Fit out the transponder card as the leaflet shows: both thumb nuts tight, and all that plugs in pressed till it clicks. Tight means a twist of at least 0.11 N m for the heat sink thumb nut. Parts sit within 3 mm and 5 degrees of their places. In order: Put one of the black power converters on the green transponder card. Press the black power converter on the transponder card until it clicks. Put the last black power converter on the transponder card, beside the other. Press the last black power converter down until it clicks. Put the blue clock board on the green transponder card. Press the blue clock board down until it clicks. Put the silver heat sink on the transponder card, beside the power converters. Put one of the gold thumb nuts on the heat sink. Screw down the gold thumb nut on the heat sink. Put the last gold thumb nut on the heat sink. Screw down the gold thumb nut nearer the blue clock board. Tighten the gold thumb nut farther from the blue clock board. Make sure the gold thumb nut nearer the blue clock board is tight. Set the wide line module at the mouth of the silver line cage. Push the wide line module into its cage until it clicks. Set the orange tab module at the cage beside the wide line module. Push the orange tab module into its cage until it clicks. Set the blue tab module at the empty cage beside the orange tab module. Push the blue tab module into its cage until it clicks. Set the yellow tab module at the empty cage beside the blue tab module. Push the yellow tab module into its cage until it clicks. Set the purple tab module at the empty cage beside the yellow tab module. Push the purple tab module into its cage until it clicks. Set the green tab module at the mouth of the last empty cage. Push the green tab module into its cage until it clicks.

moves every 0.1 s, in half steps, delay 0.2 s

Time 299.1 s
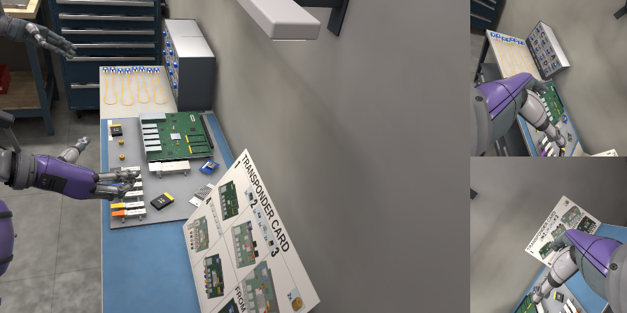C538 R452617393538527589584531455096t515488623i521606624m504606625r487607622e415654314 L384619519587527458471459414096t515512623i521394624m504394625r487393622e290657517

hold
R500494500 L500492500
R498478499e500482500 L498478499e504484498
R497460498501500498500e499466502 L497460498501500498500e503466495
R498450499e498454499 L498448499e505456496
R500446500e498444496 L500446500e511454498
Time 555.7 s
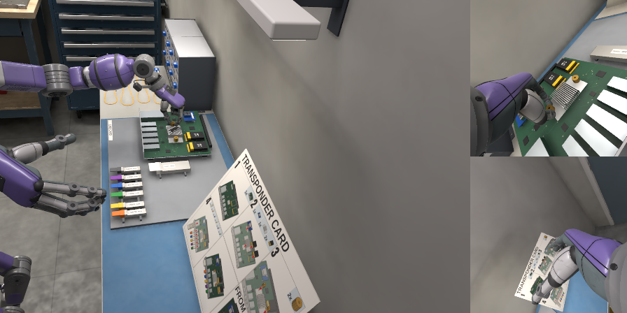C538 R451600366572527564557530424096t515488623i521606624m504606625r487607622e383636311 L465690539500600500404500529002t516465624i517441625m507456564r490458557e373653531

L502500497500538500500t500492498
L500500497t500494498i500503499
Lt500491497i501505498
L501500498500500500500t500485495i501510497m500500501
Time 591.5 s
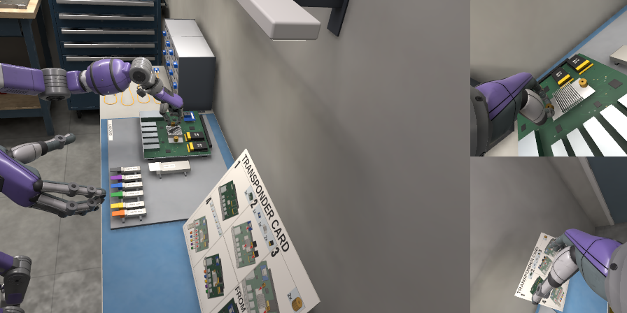C538 R451599367572526564557530424096t515488623i521606624m504606625r487607622e383636311 L465690539499600501400499502000t516461622i516438623m507456566r490459559e371656532

L506498495498574499500t505460473i511546470m500499498
L505498493498538499500t504461474i510545471r500499499
Lt504461475i510544472
Lt504462476i510543473
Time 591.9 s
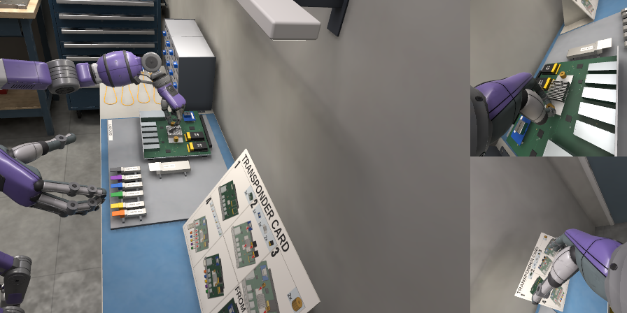C538 R451600367572527564557530424096t515488623i521606624m504606625r487607622e383636311 L465690540500600501418500557000t518461622i516438623m507455563r490458556e380647528

Lt503462476
Lt501477490i505526489
L505498493497498500500t500498499i500503499
Lt501500500i500498500
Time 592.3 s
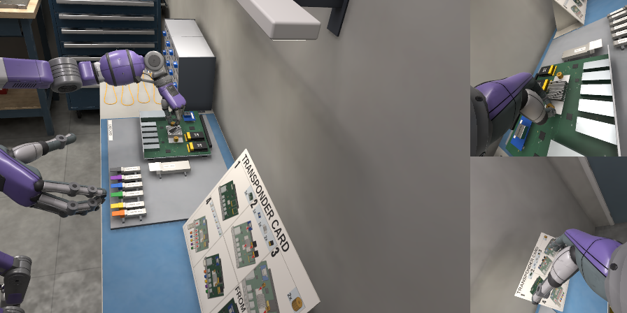C538 R451600367572527564557530424096t515488623i521606624m504606625r487607622e383636311 L465690540500600500419500559000t518461622i516438623m507455563r490457556e380647528

L502500494500498500500t501499499i500497500
L502500497499490502500t501499499i500497500
L503500500492472504500
L503500500488458506500
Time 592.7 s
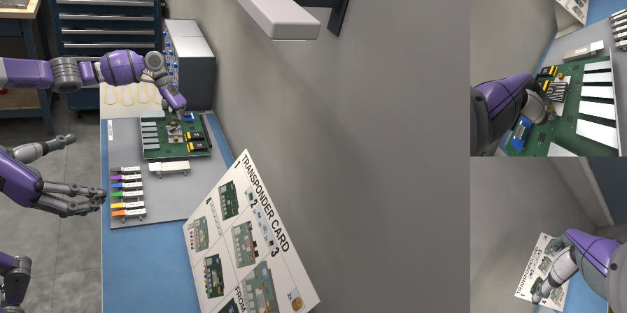C538 R451600366572527564557530424096t515488623i521606624m504606625r487607622e383636311 L465690539500600500418500557004t517466623i516437623m507455563r490457556e380648528

L500500500485452507500t501497498
L500500500484452506500t501496498i500502500
L500500503483450503500i500503500
L500500503484450501500t501496498i500504500
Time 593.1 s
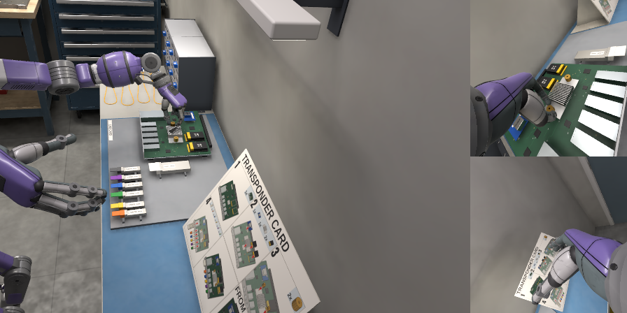C538 R451600366572527564557530424096t515488623i521606624m504606625r487607622e383636311 L465690539497599490404500529006t517467623i516436623m507455563r490457556e375652530

L500502503484450501500t501495498i500503500e469516512
L499502504486450500500t499501501i499495502m500501508r500502507
L498502503485450497500t498498501i501501500m499501511r500502509
L496500502483452496500t499490498i502511497m499500506r500501505
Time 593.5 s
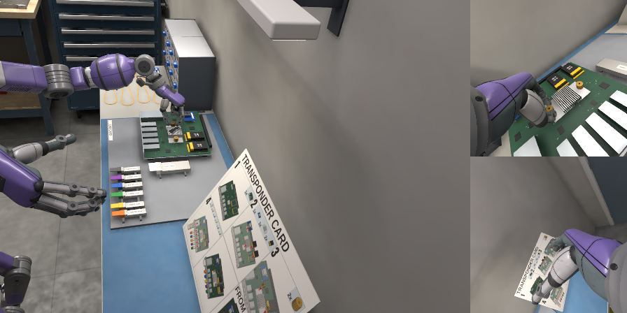C538 R451599366572526564557530424096t515488623i521606624m504606625r487607622e383636311 L466690539502598478400500492004t518466622i516438624m507456563r490457556e369656533

L496502502483450496500t498507502i500498501m500500502r500501505
L496502502485448494500t498509502m500500502
L496502502486450492500t498510502i498493501m500500502
L496502499487452491500t499504500i499497500m500500502
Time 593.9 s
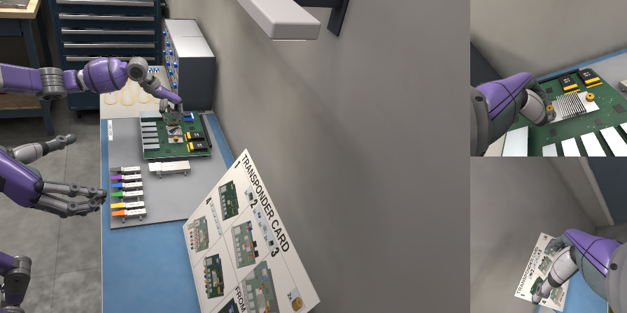C538 R451600366572527564557530424096t515488623i521606624m504606625r487607622e383636311 L465690539515594470410500456006t516468624i516438625m506457571r490460565e363661533

L496502499488450489500t500499500m500500502
L497500498491460491500i500501500m500500501
L498500499495480497500
L500500500498494499500
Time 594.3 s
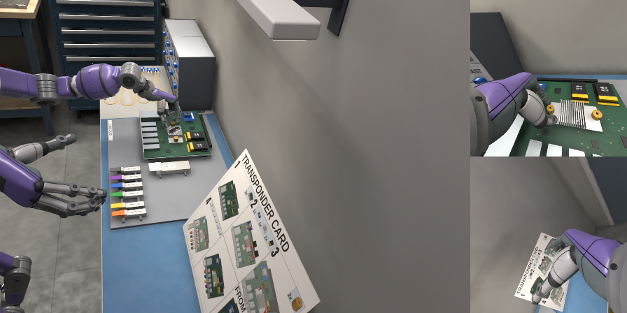C538 R451600366572527564557530424096t515488623i521606624m504606625r487607622e383636311 L465690539532590470432500427014t514474625i515433625m506457574r490460566e359667531

hold
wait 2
L500500500500502500500t500494500i500505500
L502502501
L502502501500504500500t500494500i500505500
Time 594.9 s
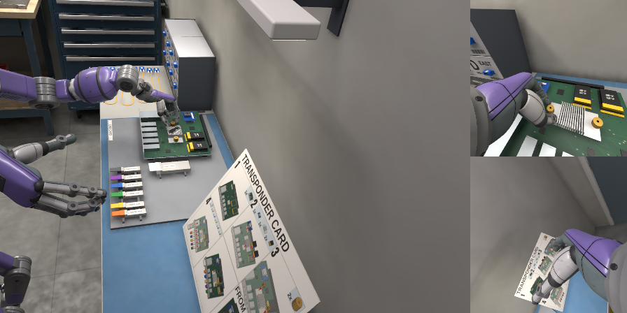C538 R451600366572527564557530424096t515488623i521606624m504606625r487607622e383636311 L465690539535589471436500423012t515472625i515434625m506457574r490460566e359667531

Lt501493498i501507498r500499499
L500500500500502500500t503477491i504522491m500500498r500500498
L500500500500506500500t504468484i506531484m500500497r500500497
L502498501500522500500t504468484i506531484m500500497r500500497
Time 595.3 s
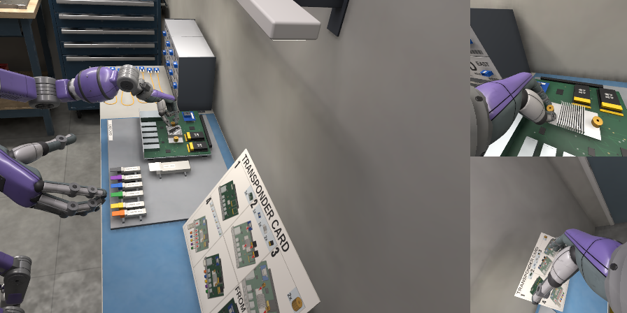C538 R451600366572527564557530424096t515488623i521606624m504606625r487607622e383636311 L465690539534589470434500425003t515466624i516440625m506457574r490460566e359667531

L502498504500538500500t504467483i507533482m500500497r500500497
L504498505500548500500t505467483i507534481m500500497r500500497
L505498503500554500500t506464480i508536478m500500497r500500497
L505498503500556500500t506463479m500500497r500500497
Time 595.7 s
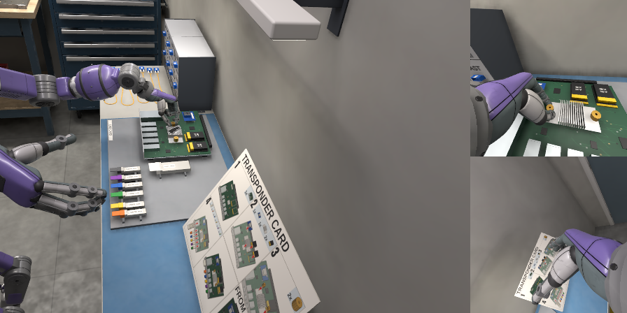C538 R451600366572527564557530424096t515488623i521606624m504606625r487607622e383636311 L465690539527589464420500440000t515464623i516441625m507456570r490460562e360664533

L505498503500556500500t505464481i507534480m500500497r500499497
L506498502500556500500t505467483i507531483m500500497r500499497
L506498502500552500500t504470485i506529485m500500497
L503498500500534500500t503472487i505527487m500500497r500499498
